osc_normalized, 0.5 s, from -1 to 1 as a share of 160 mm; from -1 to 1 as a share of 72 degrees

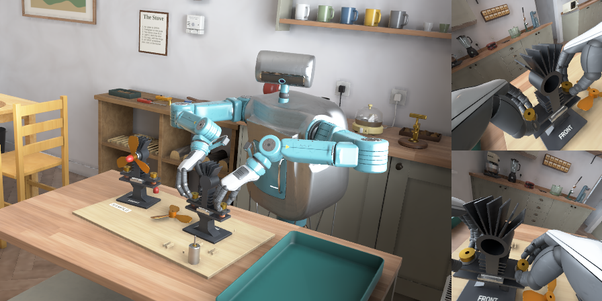R 560 128 129, -2 41 -91, 100 4 0, 25, tips 15 27 123, 21 67 125, 3 66 125. L 521 236 130, 6 -34 -94, -98 -18 0, 29, tips 16 -25 124, 21 -69 126, 4 -69 126. Base. Camera 1312 1338 707, -55 -78 -29, -83 56 7

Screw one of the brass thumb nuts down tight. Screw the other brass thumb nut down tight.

[0.008, 0.005, -0.001, -0.002, -0.003, 0.575, 0.41, 0.000, -0.006, 0.005, 0.000, 0.006, 0.000, 0.006, 0.003, 0.006, 0.005, 0.000, 0.003, -0.002, -0.003, 0.571, 0.39, 0.000, 0.000, 0.000, 0.000, 0.000, 0.000, 0.000, 0.000, 0.000, 0.000, 0.000, 0.000]
